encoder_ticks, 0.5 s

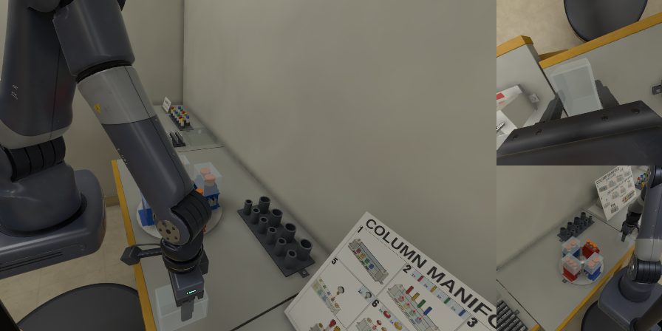R joints 53 42 105 0 34 -49, 288 -304 867, 0 0 -100, 7 100 0, 59. Torso joints 540. Base. Camera 195 -583 1363, 50 70 -50, 85 -50 15
2652,2521,3242,2048,2429,1488,59,540,0,0,2048

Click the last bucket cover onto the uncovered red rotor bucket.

2503,2359,3308,2051,2526,1617,50,540,0,0,2048
